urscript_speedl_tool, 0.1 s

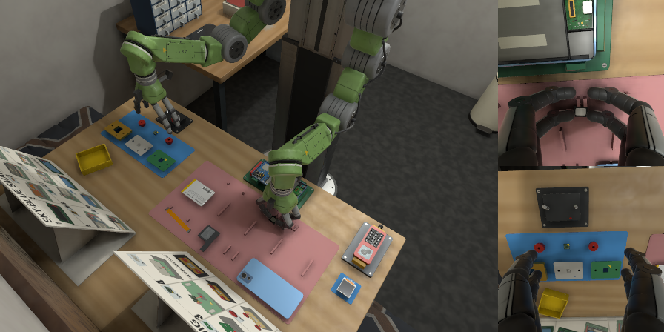R -289 783 817, 0 100 0, 79 0 -61, 126, tips 18 -74 147, 18 74 147, -18 74 147, -18 -74 147. L 95 889 511, 0 100 0, 73 0 -68, 14, tips 19 16 130, 18 -15 130, -18 -16 130, -18 16 130. Base. Camera 889, 1 79 62, 100 -1 0

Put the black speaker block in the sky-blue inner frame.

speedl(in_tool([0.000, 0.000, 0.000, 0.00, 0.00, 0.00]), a=5) # right
rq_move(0) # right
set_thumb([0.000, 0.000, 0.000]) # right
set_index([0.000, 0.000, 0.000]) # right
set_middle([0.000, 0.000, 0.000]) # right
set_ring([0.000, 0.000, 0.000]) # right
speedl(in_tool([-0.001, 0.004, -0.031, 0.00, 0.00, 0.00]), a=5) # left
rq_move(227) # left
set_thumb([0.000, 0.000, 0.000]) # left
set_index([0.000, 0.000, 0.000]) # left
set_middle([0.000, 0.000, 0.000]) # left
set_ring([0.000, 0.000, 0.000]) # left
set_base([0.000, 0.000, 0.00])
